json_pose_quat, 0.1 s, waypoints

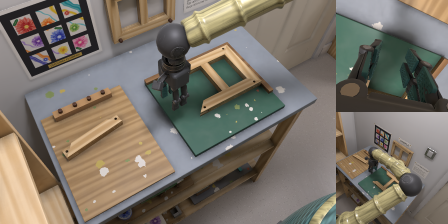R 652 -80 104, -1 0 -100, 100 -10 -1, 47. Base. Camera 232 304 890, 41 -36 -84, -66 -75 0
{"arm": {"position": [0.652, -0.080, 0.104], "rotation": [0.004, -0.740, -0.672, 0.006], "gripper": 0.047}, "base": [0.000, 0.000, 0.000]}

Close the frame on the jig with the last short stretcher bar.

{"arm": {"position": [0.695, 0.036, 0.101], "rotation": [0.005, -0.739, -0.674, 0.001]}, "base": [0.000, 0.000, 0.001]}
